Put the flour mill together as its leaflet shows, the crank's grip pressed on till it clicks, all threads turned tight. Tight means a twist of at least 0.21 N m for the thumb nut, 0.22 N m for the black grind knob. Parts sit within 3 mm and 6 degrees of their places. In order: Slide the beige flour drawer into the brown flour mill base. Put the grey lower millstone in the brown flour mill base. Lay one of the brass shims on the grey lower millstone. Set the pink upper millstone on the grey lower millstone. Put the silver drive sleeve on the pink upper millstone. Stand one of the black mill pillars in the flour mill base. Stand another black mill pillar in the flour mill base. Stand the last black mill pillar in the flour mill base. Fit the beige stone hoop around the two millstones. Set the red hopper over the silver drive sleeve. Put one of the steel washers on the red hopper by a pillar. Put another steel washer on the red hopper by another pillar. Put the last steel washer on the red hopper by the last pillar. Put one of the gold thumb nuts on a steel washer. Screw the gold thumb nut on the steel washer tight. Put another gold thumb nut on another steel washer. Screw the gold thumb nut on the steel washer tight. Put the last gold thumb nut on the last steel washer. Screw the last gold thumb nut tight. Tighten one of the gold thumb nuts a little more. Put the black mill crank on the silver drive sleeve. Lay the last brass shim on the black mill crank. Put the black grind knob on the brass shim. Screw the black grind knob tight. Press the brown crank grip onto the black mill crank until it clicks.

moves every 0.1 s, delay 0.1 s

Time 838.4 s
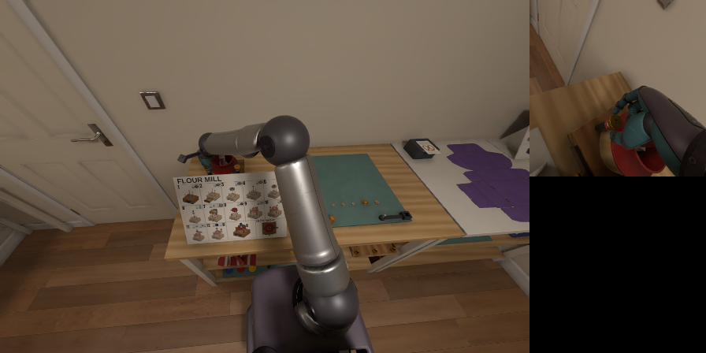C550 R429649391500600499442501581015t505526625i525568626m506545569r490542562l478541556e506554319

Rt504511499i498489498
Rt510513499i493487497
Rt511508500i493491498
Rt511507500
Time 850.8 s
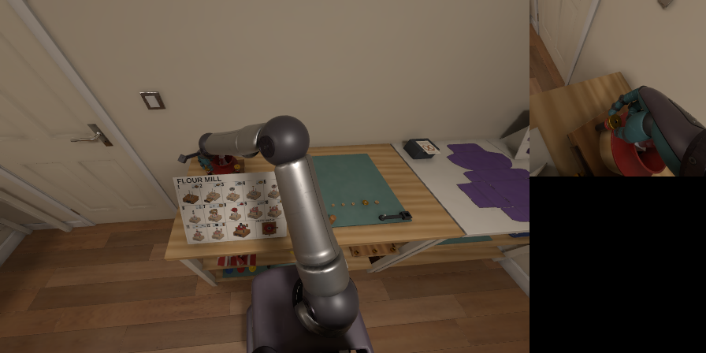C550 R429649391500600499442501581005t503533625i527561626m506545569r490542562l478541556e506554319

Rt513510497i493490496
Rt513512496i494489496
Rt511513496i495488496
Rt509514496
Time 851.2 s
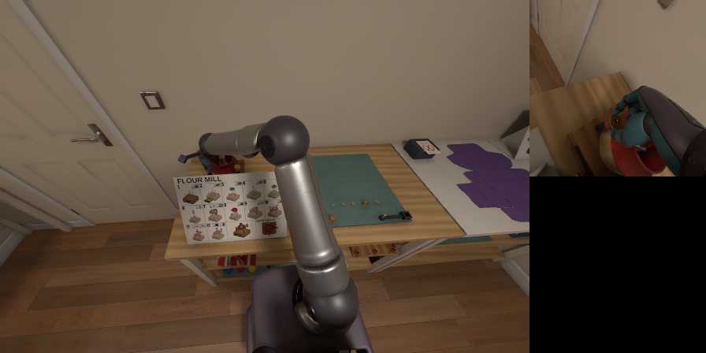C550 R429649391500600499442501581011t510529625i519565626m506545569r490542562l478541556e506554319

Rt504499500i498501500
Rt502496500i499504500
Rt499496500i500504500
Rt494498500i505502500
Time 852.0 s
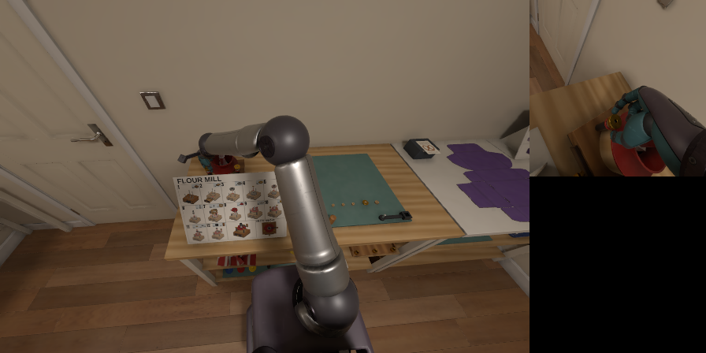C550 R429649391500600499442501581015t504527625i526568626m506545569r490542562l478541556e506554319

Rt505511499i497489498
Rt510512499i493487497
Rt511507500i494491498
Ri494492497
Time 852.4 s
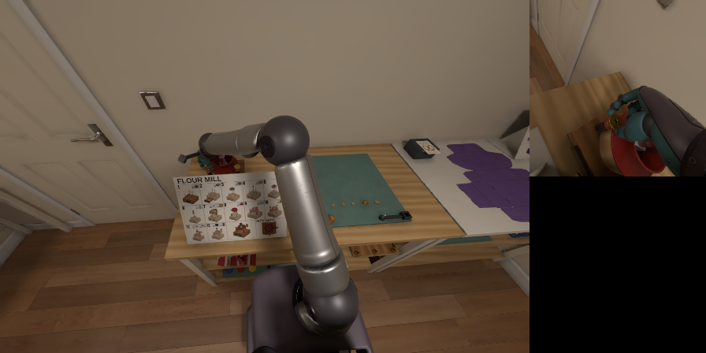C550 R429649391500600499442501581001t501536624i530559625m506545569r490542562l478541556e506554319

Rt511507499i494492497
Rt511508498i493492496
Rt512508497i493491496
Rt513509497i493491496
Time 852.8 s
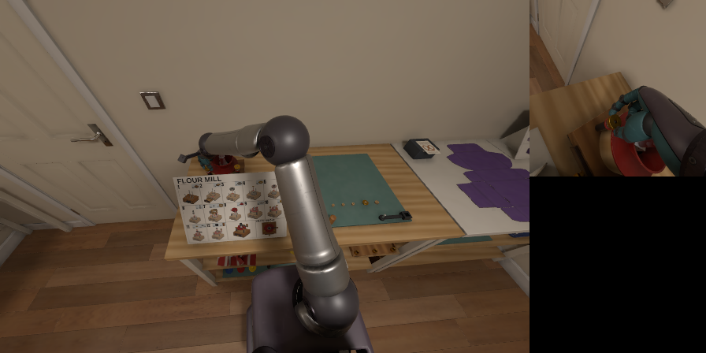C550 R429649391500600499442501581005t504533625i526562626m506545569r490542562l478541556e506554319

Rt513511496i494490496
Rt512512496i495489496
hold
Rt504500500i497501500
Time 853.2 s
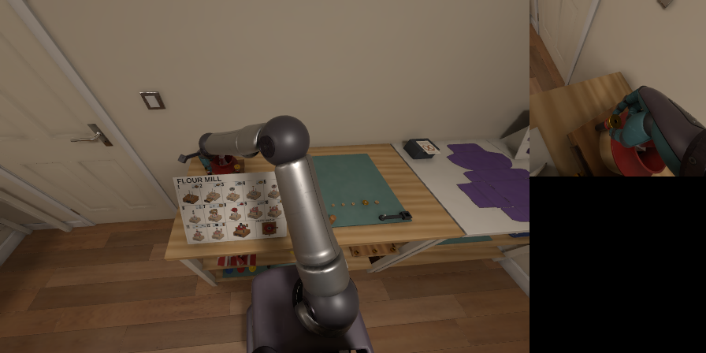C550 R429649391500600499442501581011t512529625i518565626m506545569r490542562l478541556e506554319

Rt502497500i498504500
Rt501496500i499505500
Rt497497500i503503500
R501499499t489500500i509500500
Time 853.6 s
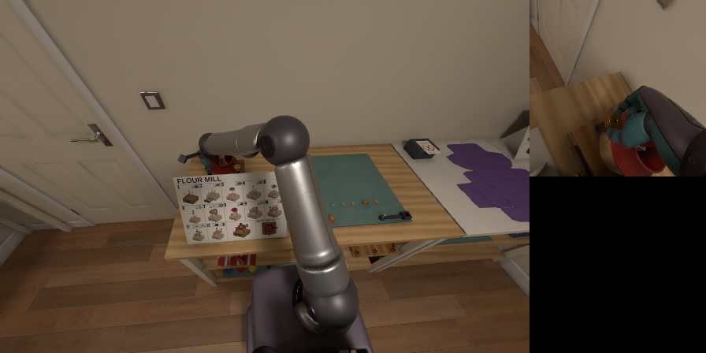C550 R429649391500600499442501581015t516526625i515569625m506545569r490542562l478541556e506554319

Rt484505500i515495500
Rt484508500i514492500
Rt492509499i508491499
Rt502511499i499490498
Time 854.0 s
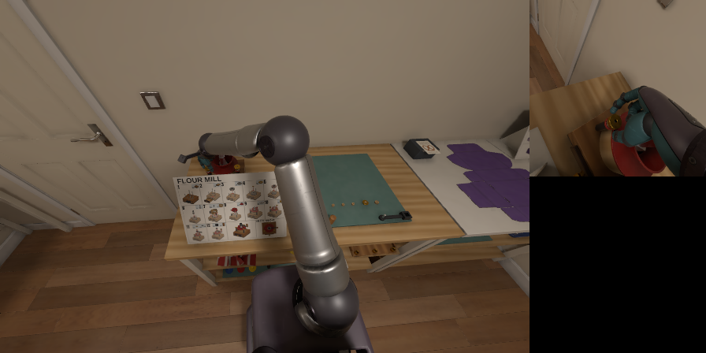C550 R429649391500600499442501581012t501529625i529566626m506545569r490542562l478541556e506554319

Rt509513499i494488497
Rt510512499i493488497
Rt511507500i494491498
Rt512507499i494492497
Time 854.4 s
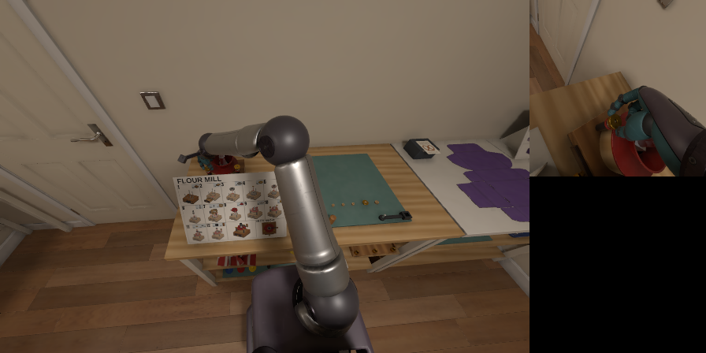C550 R429649391500600499442501581001t500536624i530559625m506545569r490542562l478541556e506554319

Rt512507498i493492496
Rt512508497i493492496
Rt512509497i493491496
Rt512511496i493490496
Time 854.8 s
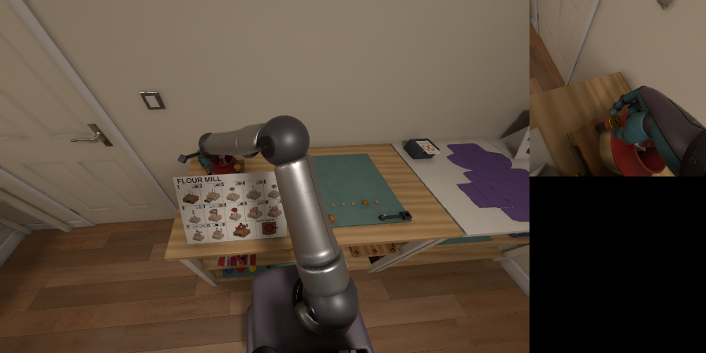C550 R429649391500600499442501581007t505532625i525563626m506545569r490542562l478541556e506554319

Rt511512496
Rt510513496i496488496
Ri499487497
Rt503498500i498502500
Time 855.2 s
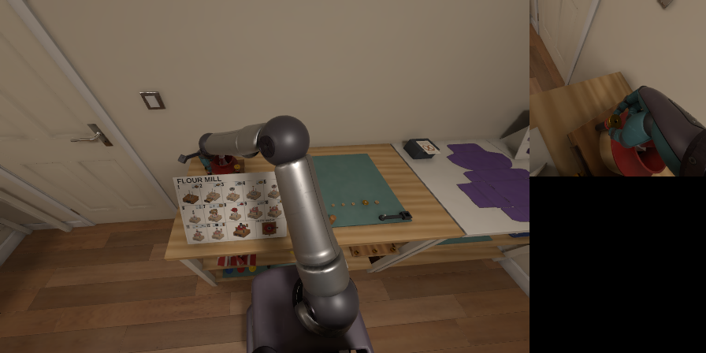C550 R429649391500600499442501581011t514529625i517565625m506545569r490542562l478541556e506554319

Rt501495500i499505500
Rt499495500i501504500
Rt493498500i507502500
Rt486503500i513497500
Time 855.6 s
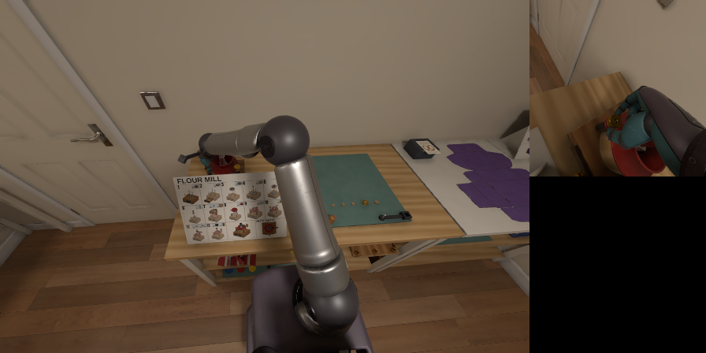C550 R429649391500600499442501581017t516525625i515569625m506545569r490542562l478541556e506554319

Rt483508500i515493500
Rt488509500i510492500
Rt498510499i503491499
Rt507512499i495488498
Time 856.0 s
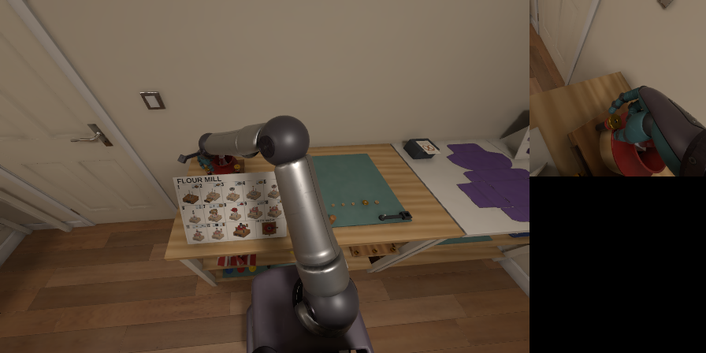C550 R429649391500600499442501581009t498530625i531564626m506545569r490542562l478541556e506554319

Rt511513498i493487496
Rt511507499i494491497
Rt511507499i494491497
Rt512507499i494492497
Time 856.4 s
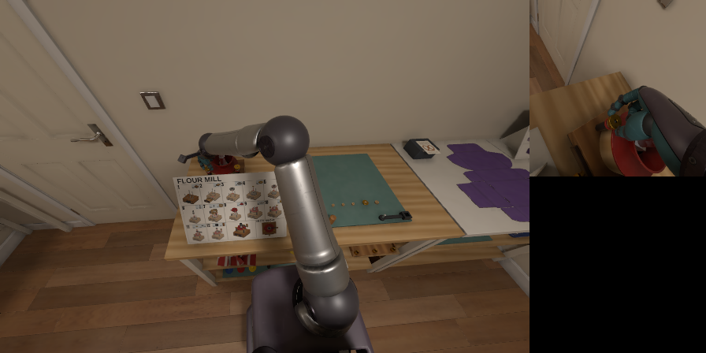C550 R429649391500600499442501581002t501535624i529560626m506545569r490542562l478541556e506554319

Rt512508498i493492496
Rt513509497i493491496
Rt514510497i493491496
Ri494489496
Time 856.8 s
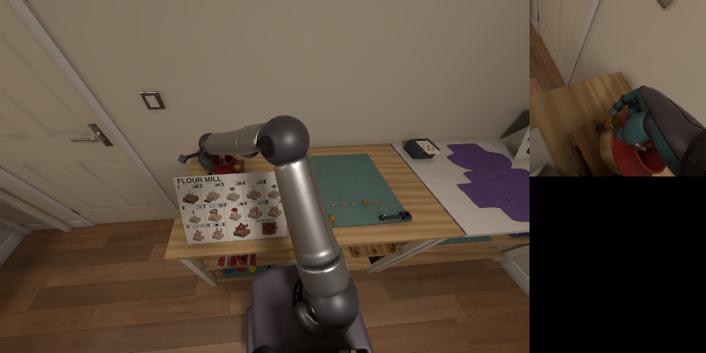C550 R429649391500600499442501581007t505532624i524563626m506545569r490542562l478541556e506554319

Rt513512496i495489496
hold
Rt506499500i497501500
Rt504496500i498504500
